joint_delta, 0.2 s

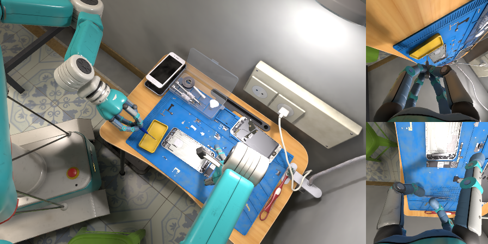R joints 104 59 -77 76 94 -85 48, 640 -271 80, 0 0 -100, 99 -14 0, 16, tips 0 -15 111, 93 0 111, 0 14 111, -95 0 110. L joints 79 29 -60 127 -150 86 157, 457 -50 85, 50 -50 -71, 59 80 -15, 4, tips 0 8 123, 8 0 123, 0 -9 123, -10 0 124. Torso joints 43. Base. Camera 474 -329 785, 15 33 -93, 95 -30 5

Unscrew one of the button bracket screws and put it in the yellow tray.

R500500500500500500500501i503500496m500500500r499500499 L490498491496482490500496t500492496i487502493m502511494r513502493 B500500500
